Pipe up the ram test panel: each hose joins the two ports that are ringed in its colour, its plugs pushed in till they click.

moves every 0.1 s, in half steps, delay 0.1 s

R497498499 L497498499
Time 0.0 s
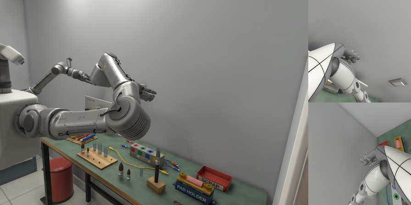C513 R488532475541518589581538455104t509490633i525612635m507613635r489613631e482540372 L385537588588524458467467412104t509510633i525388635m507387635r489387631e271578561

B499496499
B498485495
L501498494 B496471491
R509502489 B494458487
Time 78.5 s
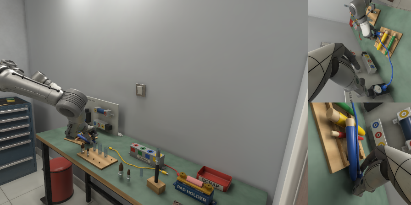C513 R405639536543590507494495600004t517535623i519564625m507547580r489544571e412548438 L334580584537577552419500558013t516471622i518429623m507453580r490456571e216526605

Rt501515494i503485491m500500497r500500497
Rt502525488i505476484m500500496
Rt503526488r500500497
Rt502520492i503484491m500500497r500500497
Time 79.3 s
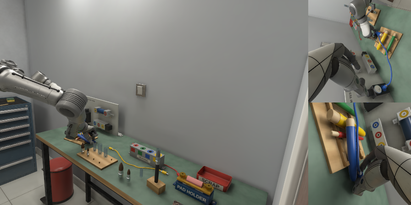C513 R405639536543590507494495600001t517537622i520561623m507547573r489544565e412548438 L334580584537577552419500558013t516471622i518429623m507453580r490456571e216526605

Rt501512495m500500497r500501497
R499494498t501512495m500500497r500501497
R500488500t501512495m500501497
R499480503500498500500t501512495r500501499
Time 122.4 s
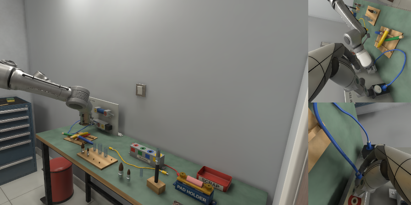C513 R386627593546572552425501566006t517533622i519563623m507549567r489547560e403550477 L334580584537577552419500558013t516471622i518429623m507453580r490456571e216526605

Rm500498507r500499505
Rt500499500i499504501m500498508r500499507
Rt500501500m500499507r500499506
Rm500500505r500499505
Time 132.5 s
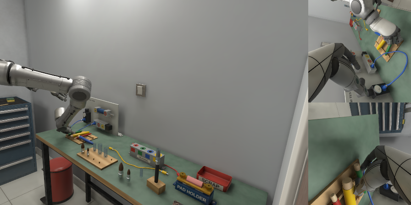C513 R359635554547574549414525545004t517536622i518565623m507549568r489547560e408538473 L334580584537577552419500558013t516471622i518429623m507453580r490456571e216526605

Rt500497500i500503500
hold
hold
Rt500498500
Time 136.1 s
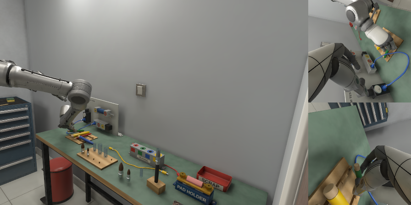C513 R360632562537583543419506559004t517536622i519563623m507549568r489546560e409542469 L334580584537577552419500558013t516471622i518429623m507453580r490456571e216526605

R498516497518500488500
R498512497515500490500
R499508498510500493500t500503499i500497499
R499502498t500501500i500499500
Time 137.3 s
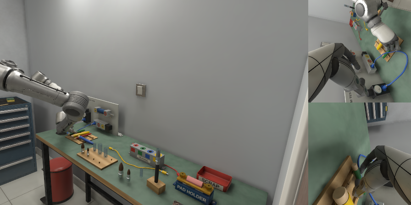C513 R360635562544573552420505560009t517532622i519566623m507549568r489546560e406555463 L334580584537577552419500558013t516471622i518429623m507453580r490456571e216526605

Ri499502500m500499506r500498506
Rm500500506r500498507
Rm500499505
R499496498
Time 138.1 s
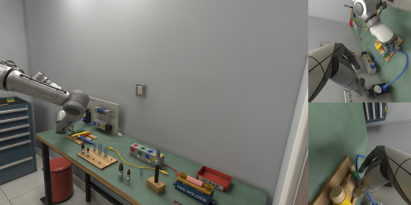C513 R360633562544573552420505560009t517532622i518568623m507546576r489544568e407553463 L334580584537577552419500558013t516471622i518429623m507453580r490456571e216526605

R496452498501520504500t499495500i499505500m500500502e504474514
R496456498502528506500m500501502e500486514
R498466497500534507500e497498514
R499478496500536507500e493510512
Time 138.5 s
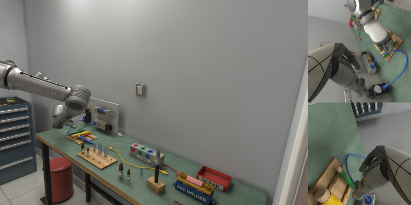C513 R359624561548574546429502570015t516528622i517573623m507547579r489543571e408547465 L334580584537577552419500558013t516471622i518429623m507453580r490456571e216526605

R502486496500536507500e491518511
R505492497501536509500e488524511
R505496497503536508500e487524513
R505494497502536506500
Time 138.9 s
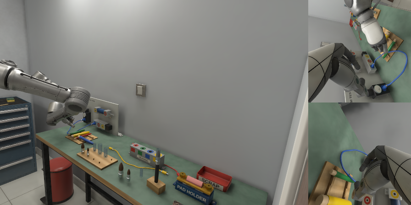C513 R360621560554578532450498587017t516527622i517574624m507547580r489543571e407551467 L334580584537577552419500558013t516471622i518429623m507453580r490456571e216526605

R504496495500536507500
R505494497500536507500
R505494497502534506500
R507494496502536506500
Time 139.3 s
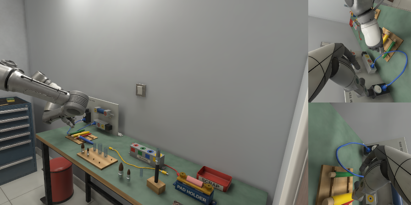C513 R362620559556581518475496597017t516527622i517574624m507547580r489543571e404556470 L334580584537577552419500558013t516471622i518429623m507453580r490456571e216526605

R507496496501536509500
R508494497501536509500e483518518
R507494496500536507500e483516521
R507494496502536506500e482518519
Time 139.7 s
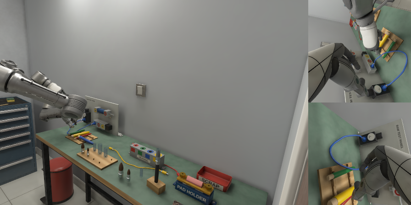C513 R363620558553585504502494600017t516527622i517574624m507547580r489543571e400561472 L334580584537577552419500558013t516471622i518429623m507453580r490456571e216526605

R507496496502534506500
R506494498502530506500
R503496498501522504500
R502498496499512503500
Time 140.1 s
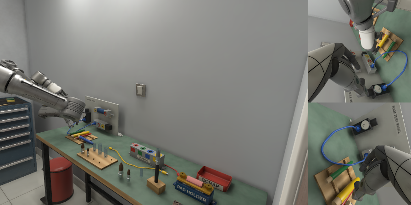C513 R365619557548588492527494596017t516527622i517574624m507547580r489543571e397565475 L334580584537577552419500558013t516471622i518429623m507453580r490456571e216526605

hold
hold
hold
B500494500
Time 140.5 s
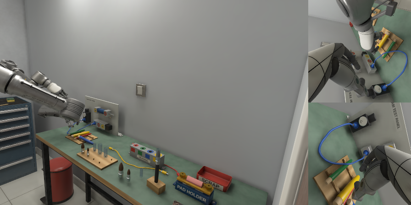C513 R365619557546588489533495594017t516527622i517574624m507547580r489543571e396566476 L334580584537577552419500558013t516471622i518429623m507453580r490456571e216526605

B500480500
B501465500
B501453500
B501446499
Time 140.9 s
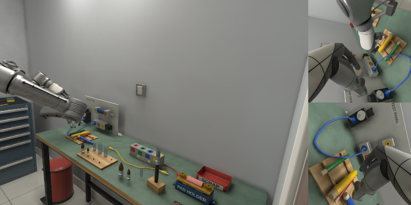C513 R372619552546588489532495594017t516527622i517574624m507547580r489543571e402566471 L341580578538577552419501558013t516471622i518429623m507453580r490456571e222526601

B501444500
B501450500
B500460500
B500474499
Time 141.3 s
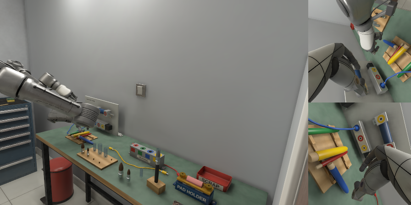C513 R392619537546588489533495594017t516527622i517574624m507547580r489543571e420566457 L361580563537577552419500558013t516471622i518429623m507453580r490456571e240526587

hold
R492498503499502498500
hold
hold
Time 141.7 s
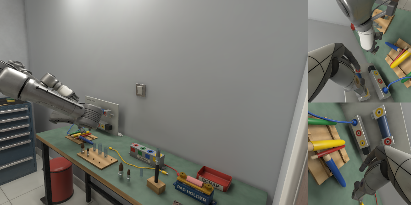C513 R395619535546588488533495594017t516527622i517574624m507547580r489543571e425566454 L364580561537577552419500558013t516471622i518429623m507453580r490456571e246526583

R506498494
hold
hold
hold
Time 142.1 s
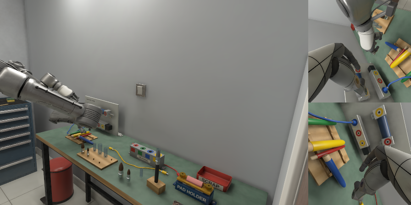C513 R395619534546588488533495594017t516527622i517574624m507547580r489543571e425566453 L364580561537577552419500558013t516471622i518429623m507453580r490456571e246526583

hold
hold
Re503492505
Re514456522
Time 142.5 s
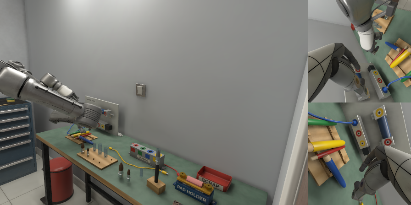C513 R395619535546588488533495594017t516527622i517574624m507547580r489543571e425566453 L364580561537577552419500558013t516471622i518429623m507453580r490456571e246526583

Re521424539
Re518410546
Re511404550
Re504402553
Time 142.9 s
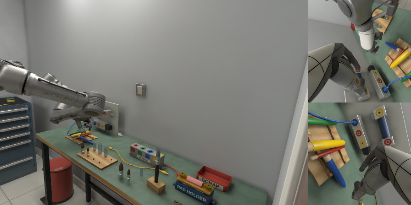C513 R395619535546588489533495594017t516527622i517574624m507547580r489543571e429553460 L364580561537577552419500558013t516471622i518429623m507453580r490456571e246526583

Re495408551
Re487410552
Re477406556
Re468408557
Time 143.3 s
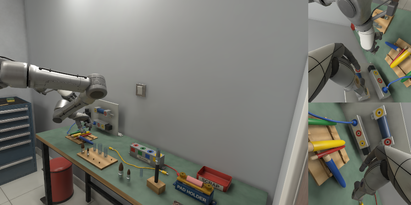C513 R395619534546588489533494594017t516527622i517574624m507547580r489543571e428533471 L364580561537577552419500558013t516471622i518429623m507453580r490456571e246526583

Re471434543
hold
hold
hold
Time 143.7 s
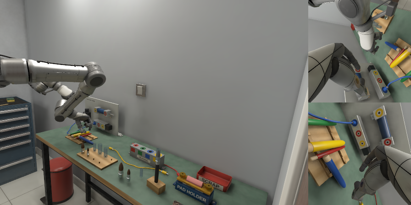C513 R395619535546588489533495594017t516527622i517574624m507547580r489543571e422519480 L364580561537577552419500558013t516471622i518429623m507453580r490456571e246526583

hold
R499508498
R496520501500502500500e493518507
R494538502500506500500e484532515
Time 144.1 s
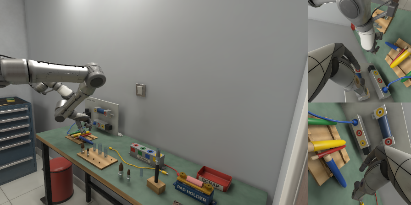C513 R395620535546588488534495594017t516527622i517574624m507547580r489543571e422520480 L364580561537577552419500558013t516471622i518429623m507453580r490456571e246526583

R493552504500506500500e483546514
R492556503500506500500e483552511
R494550502501506502500e484548508
R496540501e487536506
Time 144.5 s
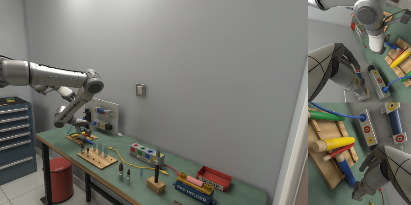C513 R393631536545588486538496592017t516527622i517574624m507547580r489543571e419529483 L364580561537577552419500558013t516471622i518429623m507453580r490456571e246526583

R499528498e491524504
R499516498
R499508498502500499500
hold
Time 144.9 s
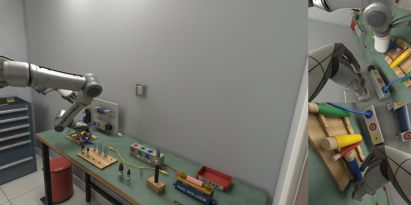C513 R393637536545588485539495592017t516527622i517574624m507547580r489543571e417534484 L364580561537577552419500558013t516471622i518429623m507453580r490456571e246526583

R501500497
hold
Rt500503500i500497500
Rt501504500i501495500
hold
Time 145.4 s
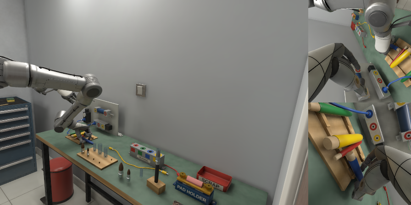C513 R393638536545588486539495592015t516529622i518572624m507547580r489543571e417535484 L364580561537577552419500558013t516471622i518429623m507453580r490456571e246526583

Rt501504500i501495500
Rt500504501i500495500
Ri500495500
Rt500504500i500495500
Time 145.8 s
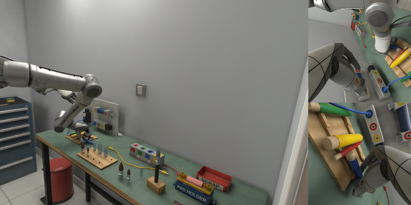C513 R393638536545588486539495592007t517533622i518567624m507547580r489543571e417535484 L364580561537577552419500558013t516471622i518429623m507453580r490456571e246526583

Rt500503499i500497499
Rt500508497i501493496m500500497r500501498
Rt501512495i502488493r500500497
Rt501513495i502487493m500500496r500500497
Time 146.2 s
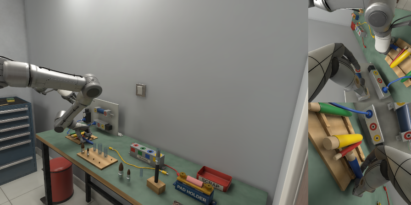C513 R393638536545588486539495592005t517535622i519565623m507547578r489544570e417535484 L364580561537577552419500558013t516471622i518429623m507453580r490456571e246526583

Rt501513496i502488495m500500497r500500497
Rt501513496m500500497r500500497
Rt501513496m500500497r500500497
Rt501513496m500500497r500501497
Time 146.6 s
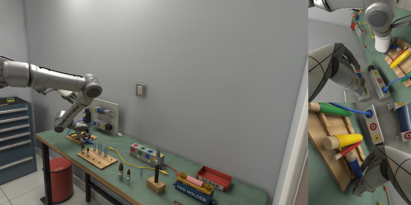C513 R393638536545588486539495592005t517535622i519564623m507547574r489543566e417535484 L364580561537577552419500558013t516471622i518429623m507453580r490456571e246526583

Rt501513496m500500497r500501497
Rt501513495m500500497r500501497
R501498497t501513495m500500497
R502498496t501513495m500501497r500501498
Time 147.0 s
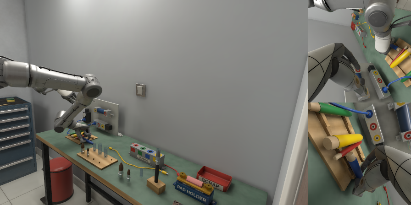C513 R393638536545588486539495592004t517535622i519564623m507547570r489545562e417535484 L364580561537577552419500558013t516471622i518429623m507453580r490456571e246526583

Rt501513496
Rt501513496r500502499
Rt501513495
Rt501513495
R499492498t501513495
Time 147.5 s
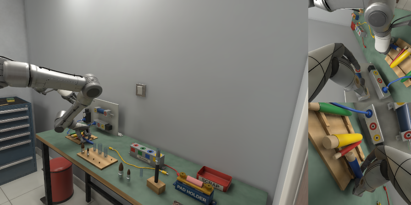C513 R393638536545588486539495592005t517535622i519565623m507548568r489547560e417535483 L364580561537577552419500558013t516471622i518429623m507453580r490456571e246526583

R499484498t501513495
R499478498500496500500t501513495
R499474498501490497500t501513496
R498478501500480493500t501513496
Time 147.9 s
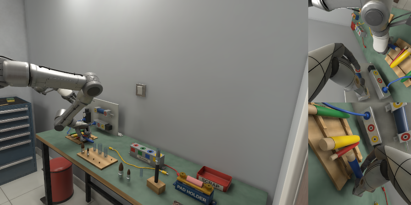C513 R393634536546588487537495593005t517535622i519565623m507548568r489547560e418533483 L364580561537577552419500558013t516471622i518429623m507453580r490456571e246526583

R498484501499472488500t501513495e505492497
R499490503500468486500t501513495e511504488
R499492503501466487500t501513495e516514480
R499494503501466487500t501513495e522520471
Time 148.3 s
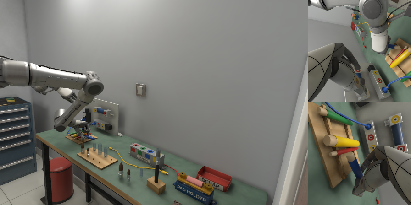C513 R393631538555583497516492598005t517535622i519565623m507548568r489547560e419531482 L364580561537577552419500558013t516471622i518429623m507453580r490456571e246526583

R499494503502464489500t501513495e526518466
R498496504504464495500t500513496e532522455
R496496505506464498500t500513496e536526445
R499498506507462500500t500513495
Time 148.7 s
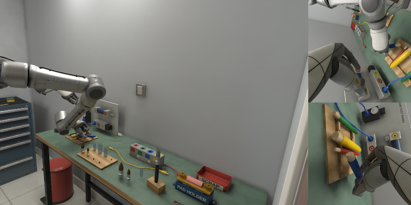C513 R393630540559580514489491599005t517535622i519564623m507548568r489547560e425535475 L364580561538577552419500558013t516471622i518429623m507453580r490456571e246526583

R501500504507462500500t500513495
R500500507507462503500t500513495e528508452
R498500508507462503500t500513495
R500500507507462503500t500513495
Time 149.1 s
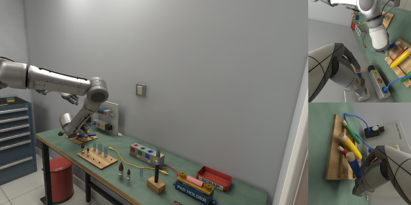C513 R392630542552578533462486592005t517535622i519565623m507548568r489547560e431537465 L364580561537577552419500558013t516471622i518429623m507453580r490456571e246526583

R499498506507462503500t500513496
R499498506506462501500t500513496
R500498507506462501500t500513495
R498500508507462503500t500513495
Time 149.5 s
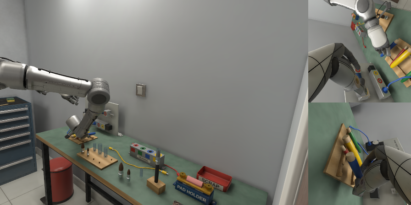C513 R391630545540576550438482577005t517535622i519564623m507548568r489547560e435537458 L364580561537577552419500558013t516471622i518429623m507453580r490456571e246526583

R500500507505466504500t500513495e511526459
R502500503502474503500t500513495
R502500503501482502500t500513495
R501500502t500513496
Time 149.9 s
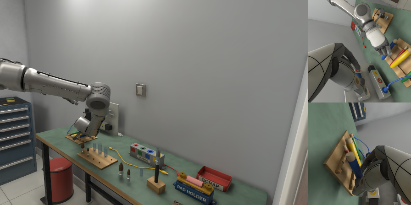C513 R391630547527575560423479561005t517535622i519565623m507548568r489547560e437541450 L364580561537577552419500558013t516471622i518429623m507453580r490456571e246526583

R500498500500498500500t500513496
Rt500513495
R496496498t500513495
Rt500513495
Rt500513495
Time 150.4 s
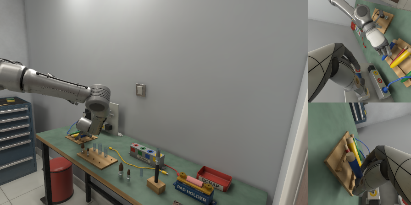C513 R391630547526575561422479559005t517535622i519565623m507548568r489547560e438543448 L364580561537577552419500558013t516471622i518429623m507453580r490456571e246526583

R497504499t500513495
R496512501500502500500t500513496
R496516501500504500500t500513496
R496516501t500513495
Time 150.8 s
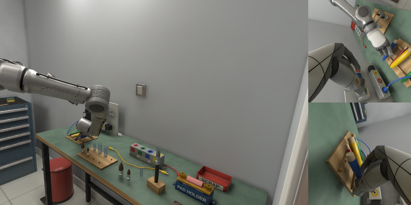C513 R391632547526575561422479560005t517535622i519564623m507548568r489547560e437544448 L364580561537577552419500558013t516471622i518429623m507453580r490456571e246526583

R496512501t500513495
R497508499t500510496i501491496
Rt500503499i501497499
Rt500499500i500501500
